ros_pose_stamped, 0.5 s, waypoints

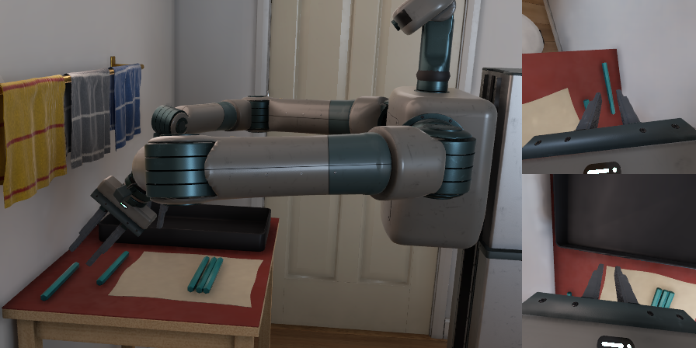R 681 -151 78, 17 0 -98, -98 0 -17, 27. L 758 95 81, 64 1 -77, 77 1 64, 36. Base. Camera 272 1220 539, 10 -97 -23, -99 -11 3
right_pose: {position: {x: 0.6811, y: -0.1513, z: 0.0777}, orientation: {x: -0.706, y: 0.703, z: -0.062, w: 0.061}}
right_gripper: {position: 0.0268}
left_pose: {position: {x: 0.7579, y: 0.0947, z: 0.0811}, orientation: {x: 0.662, y: 0.669, z: 0.242, w: 0.238}}
left_gripper: {position: 0.0358}
base: {forward: 0.0000, left: 0.0000, turn_left: 0.000}

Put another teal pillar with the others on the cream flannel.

right_pose: {position: {x: 0.6810, y: -0.1514, z: 0.0776}, orientation: {x: -0.706, y: 0.703, z: -0.062, w: 0.061}}
left_pose: {position: {x: 0.7994, y: 0.0824, z: 0.0467}, orientation: {x: 0.678, y: 0.705, z: 0.148, w: 0.145}}
left_gripper: {position: 0.0278}
base: {forward: 0.0002, left: -0.0001, turn_left: 0.000}
